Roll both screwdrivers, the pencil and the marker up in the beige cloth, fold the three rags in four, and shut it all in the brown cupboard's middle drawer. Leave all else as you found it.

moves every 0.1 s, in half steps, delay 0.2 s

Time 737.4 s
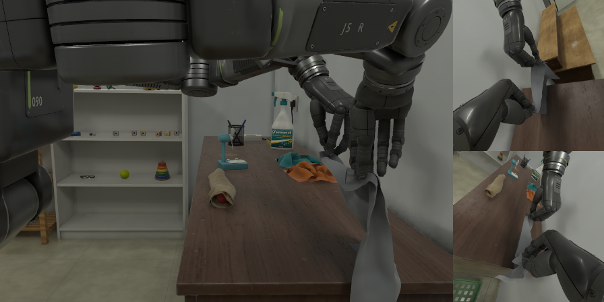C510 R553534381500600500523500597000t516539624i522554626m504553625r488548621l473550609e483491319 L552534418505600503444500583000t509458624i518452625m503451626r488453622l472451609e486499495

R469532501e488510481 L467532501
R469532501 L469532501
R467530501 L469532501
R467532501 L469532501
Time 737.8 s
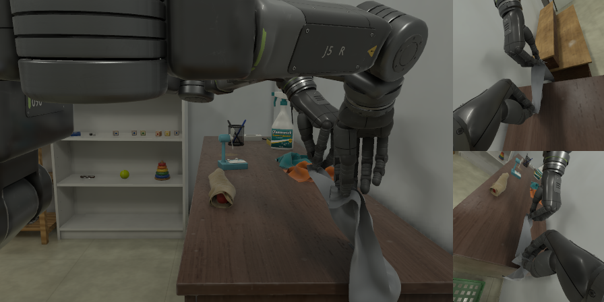C510 R547540381500600500523500597000t516539624i522554626m504553625r488548621l473550609e480493314 L546540418505600503444501583000t509458624i518452625m503451626r488453622l472451609e484503499

R469530501 L469530501
R469530501 L468530499
R469528501 L467530501
R465528502 L465530500
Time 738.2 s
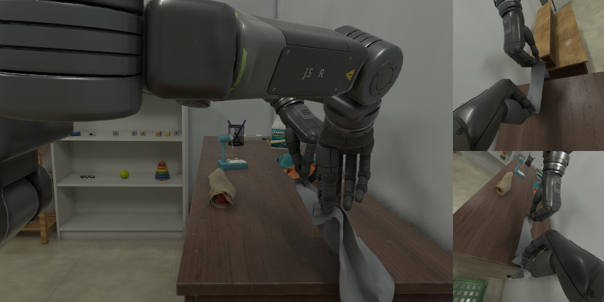C510 R541548381500600500523500597000t516539624i522554626m504553625r488548621l473550609e477496310 L540548418505600503444501583000t509458624i518452625m503451626r488453622l472451609e482507502

R465528502 L465528502
R463526500 L465526502
R465526500 L465524502
R463526502e485504484 L463526500e491510513
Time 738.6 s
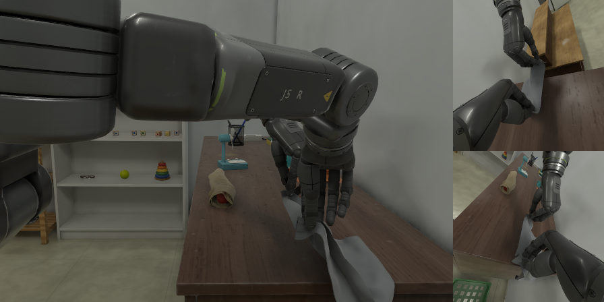C510 R534553381500600500523500597000t516539624i522554626m504553625r488548621l473550609e474499306 L533553418505600503444500583000t509458624i518452625m503451626r488453622l472451609e480511505

R463524502 L463526500
R463524502 L463526502
R465526500 L463524500
R463526502 L463526502
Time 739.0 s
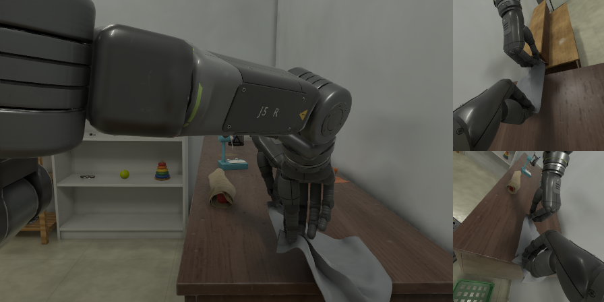C510 R528558381500600500523500597000t516539624i522554626m504553625r488548621l473550609e471500303 L527558417505600503444500583000t509458624i518452625m503451626r488453622l472451609e478513507

R463524502 L465526502
R463524502 L465526502
R465526500 L465526500
R467524501 L467522501
